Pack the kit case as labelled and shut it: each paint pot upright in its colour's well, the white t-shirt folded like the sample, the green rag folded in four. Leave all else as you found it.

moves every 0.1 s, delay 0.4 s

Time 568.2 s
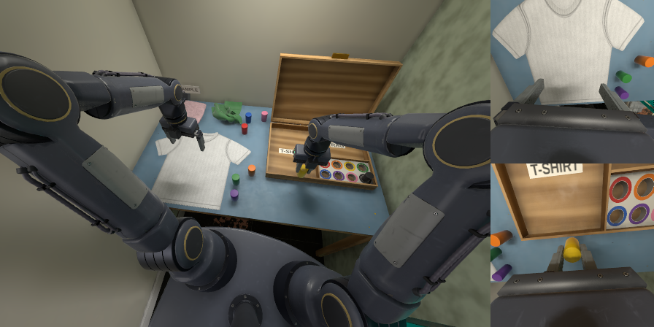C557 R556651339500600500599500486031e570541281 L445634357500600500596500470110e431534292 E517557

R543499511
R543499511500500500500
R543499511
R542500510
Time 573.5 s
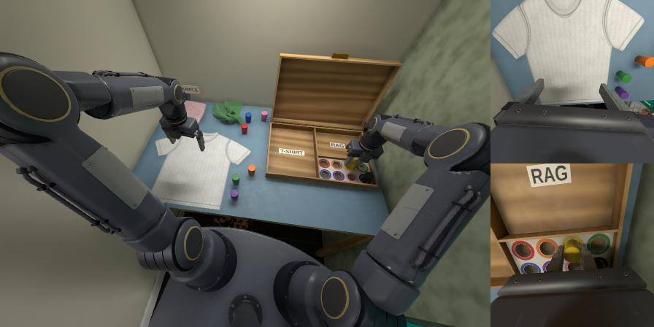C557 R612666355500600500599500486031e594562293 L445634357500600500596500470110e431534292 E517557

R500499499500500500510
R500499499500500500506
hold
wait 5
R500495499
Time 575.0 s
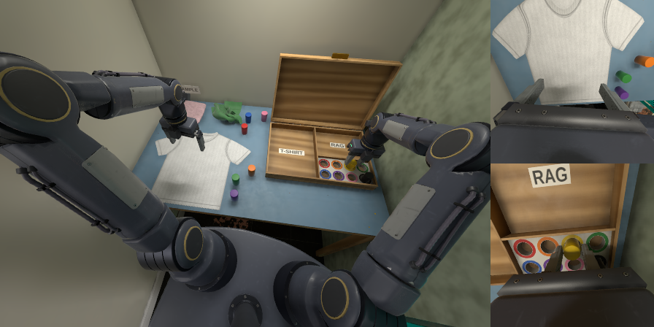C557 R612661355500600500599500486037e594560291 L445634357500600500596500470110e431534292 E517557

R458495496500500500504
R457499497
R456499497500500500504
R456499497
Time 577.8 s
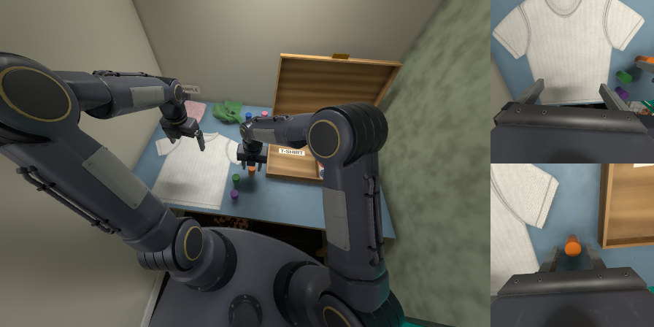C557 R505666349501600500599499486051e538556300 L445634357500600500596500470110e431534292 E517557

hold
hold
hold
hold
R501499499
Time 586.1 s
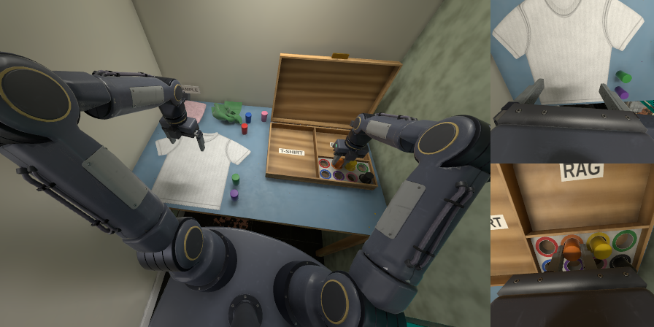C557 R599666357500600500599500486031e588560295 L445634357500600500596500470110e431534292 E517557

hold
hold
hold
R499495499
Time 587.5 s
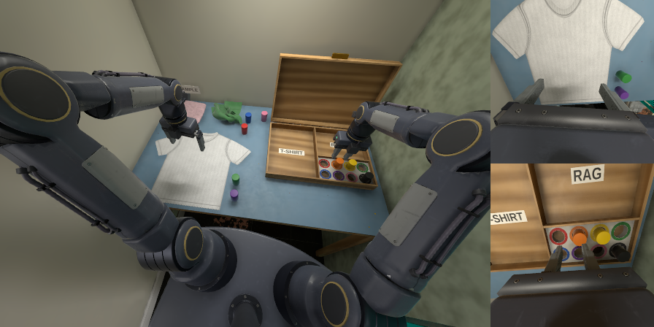C557 R590651355500600500599500485037e583550289 L445634357500600500596500470110e431534292 E517557

R454500491
R454500492
R455499492500500500503
R454499492
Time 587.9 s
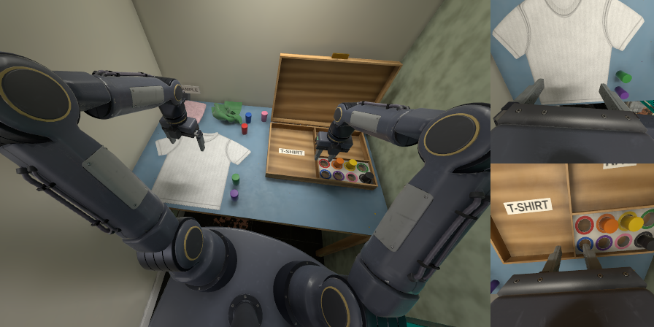C557 R574651353500600500599500486042e577547288 L445634357500600500596500470110e431534292 E517557

R455500491
R457500491
R455499491
R456499492
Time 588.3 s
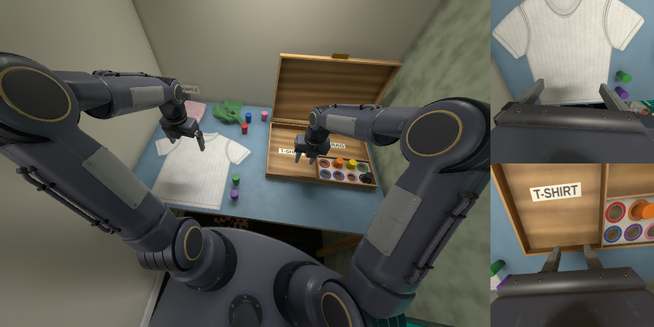C557 R554651349500600500599500486045e568545289 L445634357500600500596500470110e431534292 E517557

R456500492500500500504
R456500492
R455499492500500501505
R456499492
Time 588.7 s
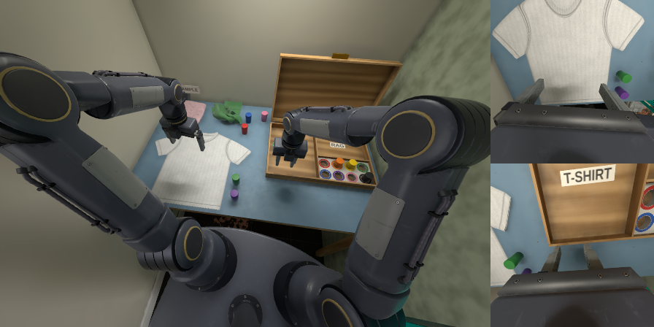C557 R532651346500600500599500486045e555544289 L445634357500600500596500470110e431534292 E517557

R455499491500500500507
R454499491
R457502492
R464513493
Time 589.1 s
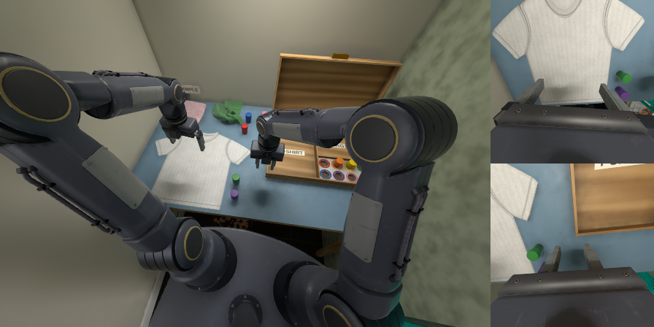C557 R513651343500600500599500485050e545545290 L445634357500600500596500470110e431534292 E517557

R474524495
R486530497
R496531498
R501524499
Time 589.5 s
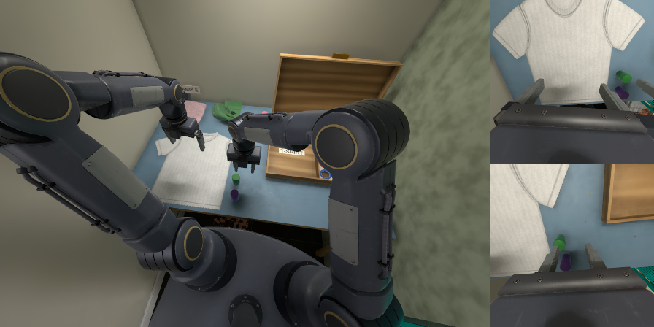C557 R494652340501600500599499485052e533549291 L445634357500600500596500471110e431534292 E517557

R501515499
R501506499
hold
hold
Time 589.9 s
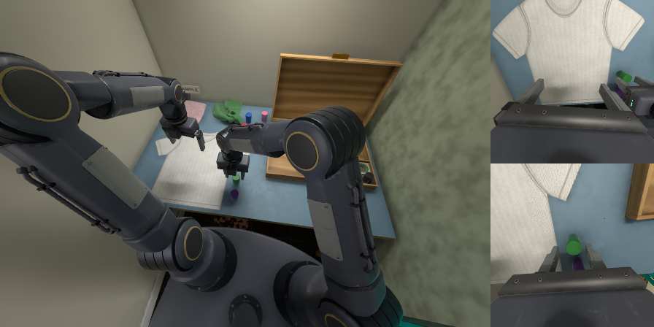C557 R488664339501600500599499485052e528554294 L445634357500600500596500470110e431534292 E517557

hold
hold
hold
R501499499
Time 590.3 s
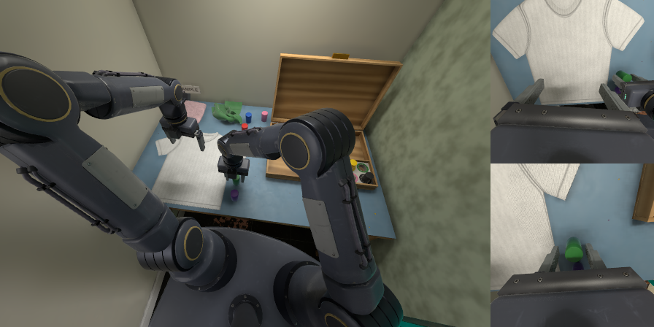C557 R488668339500600500599499485052e527556296 L445634357500600500596500470110e431534292 E517557

hold
hold
R502499499501500500496
R503499498
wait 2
R500499499500499501496
hold
R501499499500500500496
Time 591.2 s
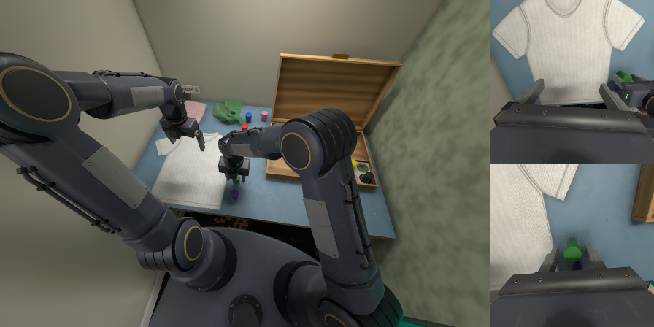C557 R489668338500600500599500485048e527555296 L445634357500600500596500470110e431534292 E517557

hold
R501499499500500500496
hold
R500499499500500500496
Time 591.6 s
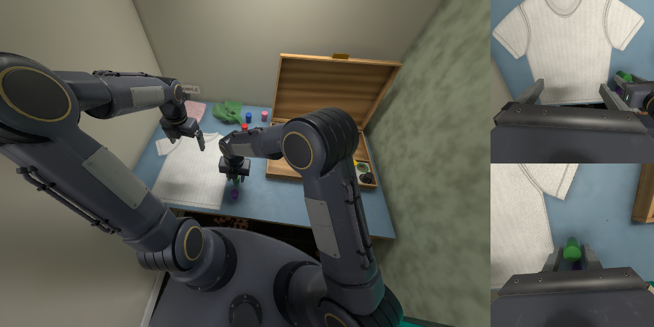C557 R489668338500600500599500486040e527555296 L445634357500600500596500470110e431534292 E517557

hold
R500499499500500500496
hold
R501499499500500500496
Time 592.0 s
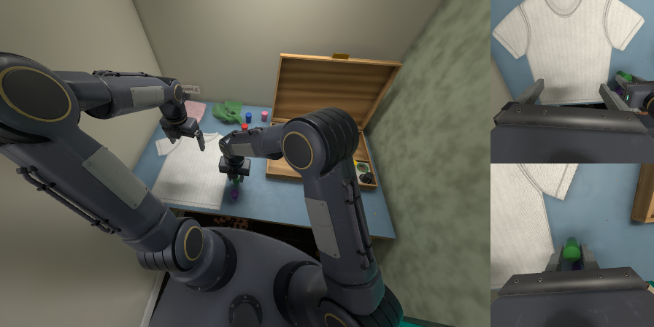C557 R489668338500600500599500486032e527555296 L445634357500600500596500470110e431534292 E517557

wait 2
R501495499
R500488499
R500478499
R502469500
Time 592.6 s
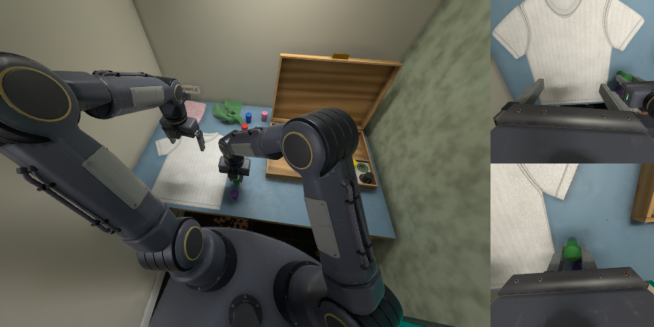C557 R489668338500600500599500486031e527555296 L445634357500600500596500470110e431534292 E517557

R511466500
R521468501
R533481502
R543492503
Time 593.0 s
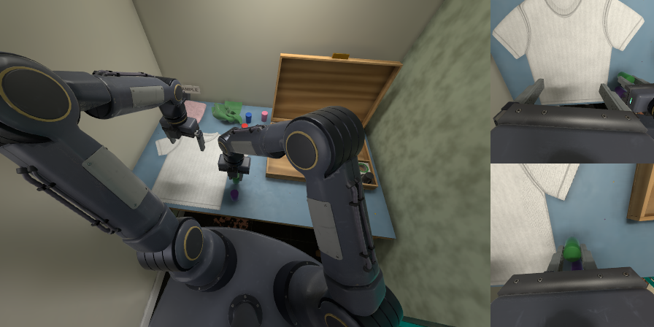C557 R489663338500600500599500486031e529553294 L445634357500600500596500470110e431534292 E517557

R547498504
R547499504
R547500504
R547500503
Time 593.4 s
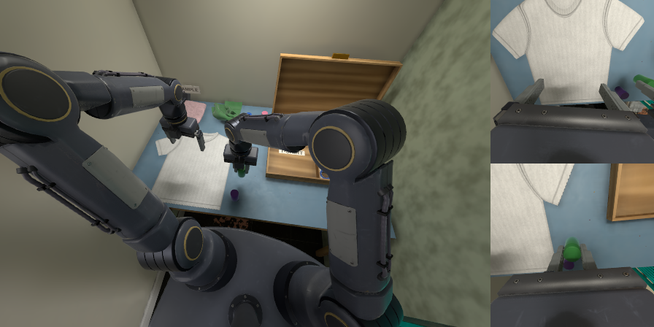C557 R500651340500600500599500486031e540545289 L445634357500600500596500470110e431534292 E517557

R547499504
R547499504
R546499504
R545499504
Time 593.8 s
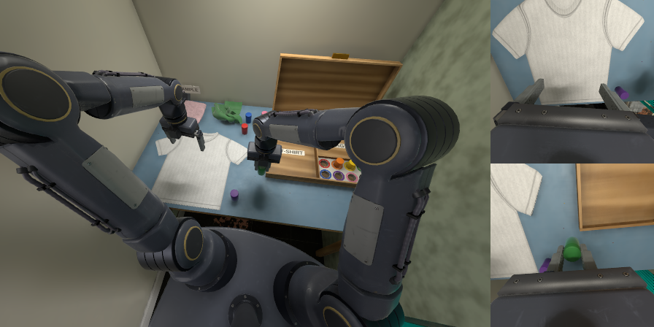C557 R519651342500600500599500486031e552543288 L445634357500600500596500470110e431534292 E517557

R546499504
R547499504
R546499504
R546499504
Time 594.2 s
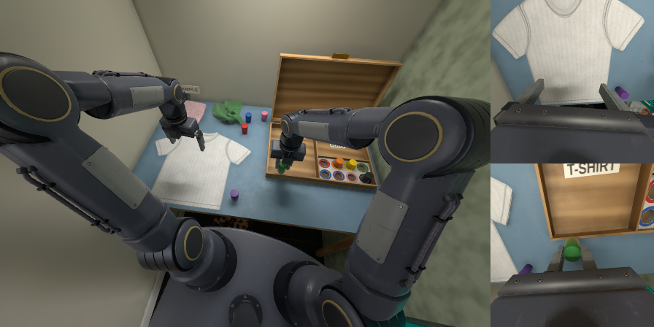C557 R539651344500600500599500486031e562542287 L445634357500600500596500470110e431534292 E517557

R546500503
R546500503
R545499504
R546499504
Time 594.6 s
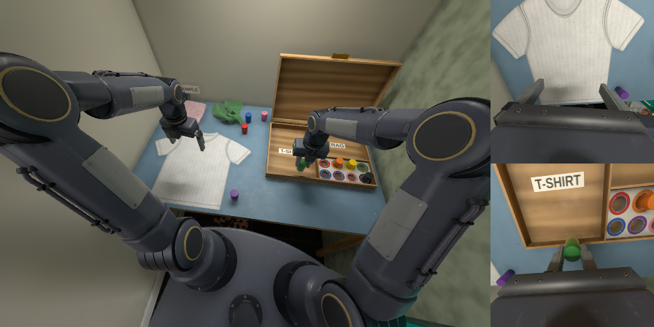C557 R557651346500600500599500486031e569543285 L445634357500600500596500470110e431534292 E517557

R547499504
R546499504
R545499504
R546500503
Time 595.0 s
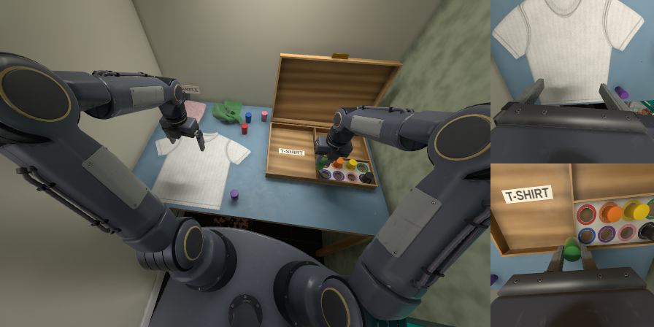C557 R579651348500600500599500486031e580546285 L445634357500600500596500470110e431534292 E517557

R546500504
R545499504
R546500504
R542503504
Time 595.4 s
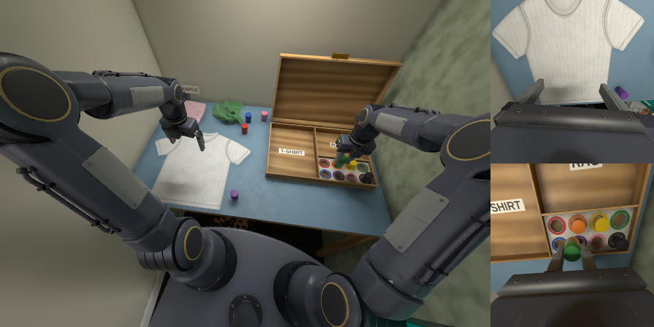C557 R599651350500600500599500486031e588550285 L445634357500600500596500470110e431534292 E517557

R532512503
R519521501
R508521500
R502514499
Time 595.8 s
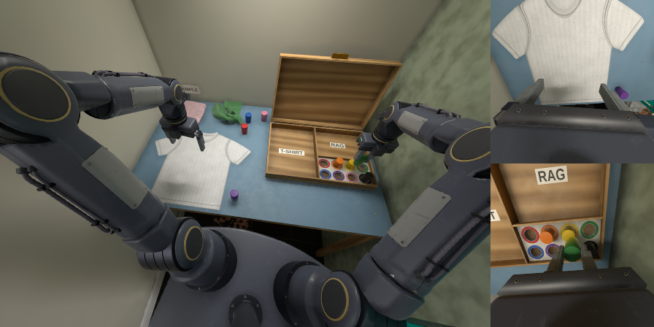C557 R618651352500600500599500486031e595557287 L445634357500600500596500470110e431534292 E517557

R500506499
hold
hold
hold
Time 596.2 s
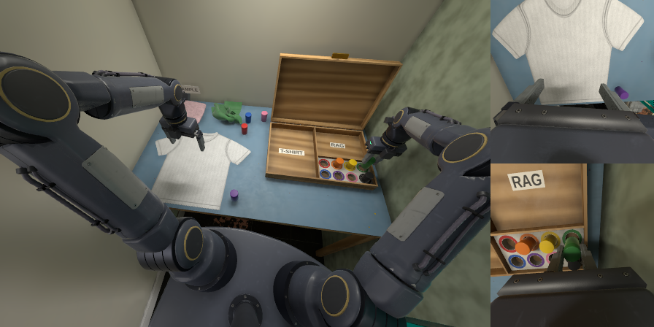C557 R626658353500600500599500486031e598562290 L445634357500600500596500470110e431534292 E517557

hold
hold
R499499500
hold
hold
R499499499
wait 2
R500501499
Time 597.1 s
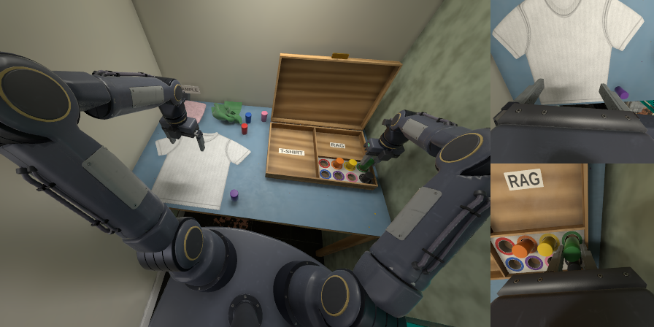C557 R625660353500600500599500486031e598562290 L445634357500600500596500470110e431534292 E517557

R500504499
R500506499
R500505499
R500505499
R499505499
R499505499
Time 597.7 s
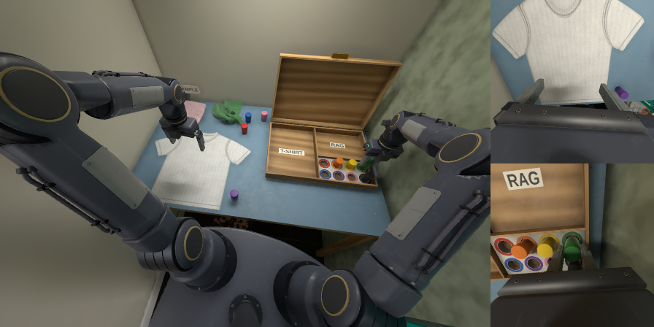C557 R625661353500600500599500486031e598563290 L445634357500600500596500470110e431534292 E517557

R500504500
R500505500
R500505499
R500504499
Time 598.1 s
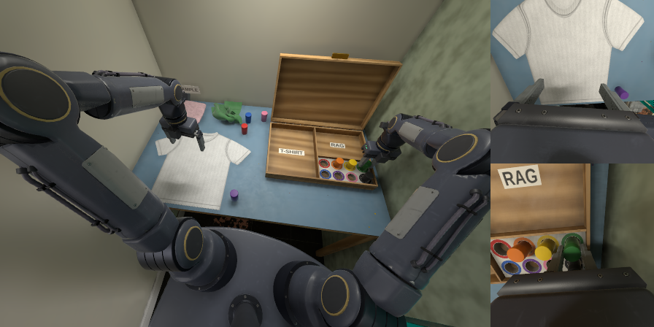C557 R625664353500600500599500486031e598564291 L445634357500600500596500470110e431534292 E517557

hold
R500499499
hold
hold
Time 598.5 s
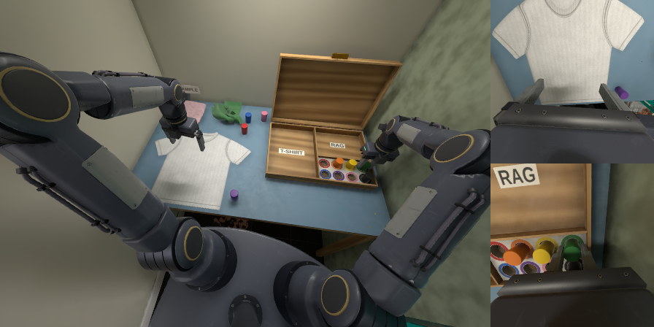C557 R625666353500600500599500486031e599565292 L445634357500600500596500470110e431534292 E517557

hold
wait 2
R499499499500500500510
R499499499500500500506
hold
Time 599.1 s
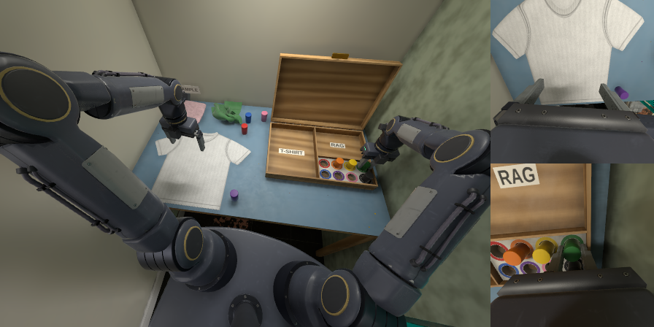C557 R625666353500600500599500486031e599565292 L445634357500600500596500470110e431534292 E517557

hold
hold
hold
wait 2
R500495499
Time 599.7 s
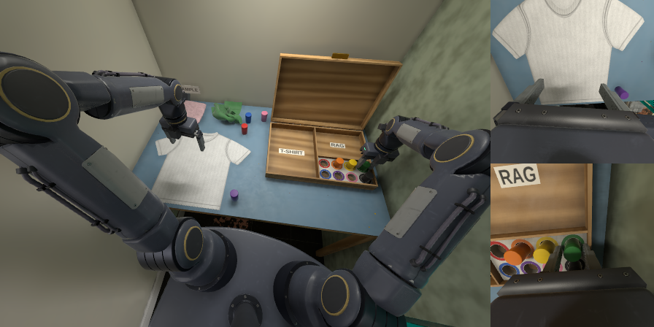C557 R625666353500600500599500486040e599565292 L445634357500600500596500470110e431534292 E517557

R500488499
R500478499
R497470499
R486470496
R472476493500500500503
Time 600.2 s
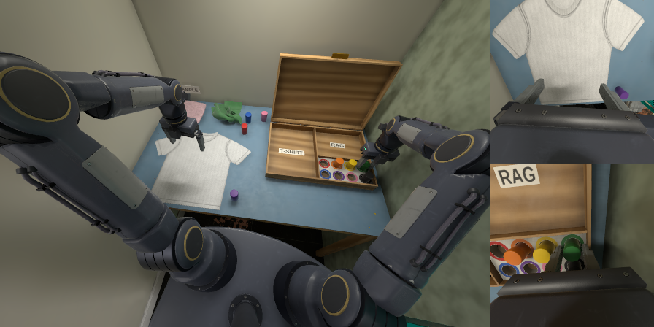C557 R625665353500600500599500486037e599565292 L445634357500600500596500470110e431534292 E517557

R462487491
R458495489
R455499488
R456500489
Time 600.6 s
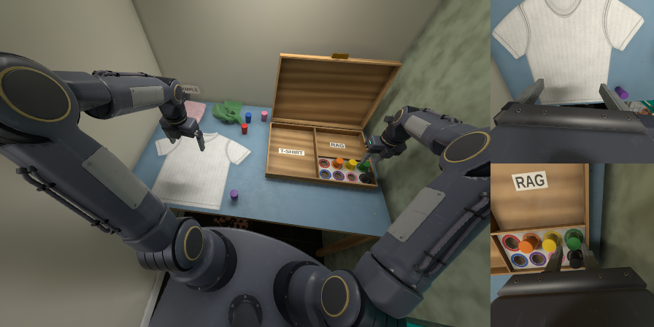C557 R621653352500600500599500486037e594556287 L445634357500600500596500470110e431534292 E517557

R455500489
R456499489
R456499489500500501503
R454499488
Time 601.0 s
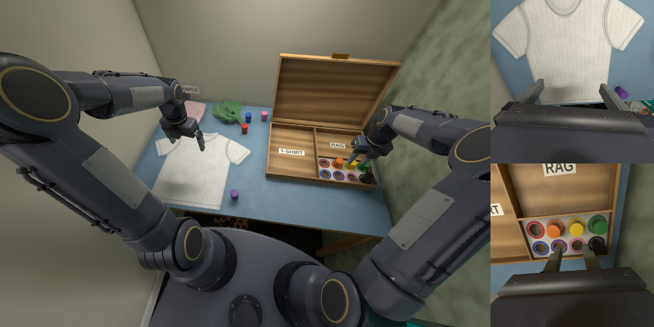C557 R603651348500600500599500486040e587549283 L445634357500600500596500470110e431534292 E517557

R456499489
R455499489500500500500
R456499489
R456499489
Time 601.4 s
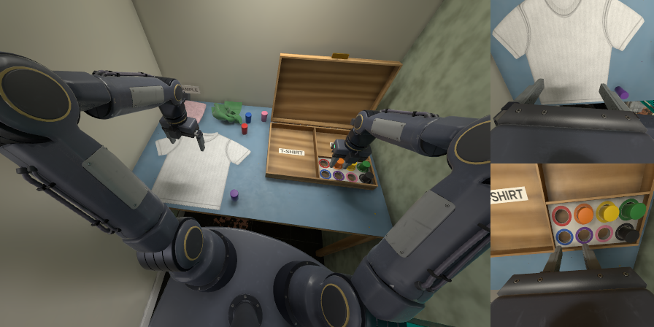C557 R586651344500600500599500486040e582545282 L445634357500600500596500470110e431534292 E517557

R456500489
R456500488500500500503
R455500488
R455499489500500501504
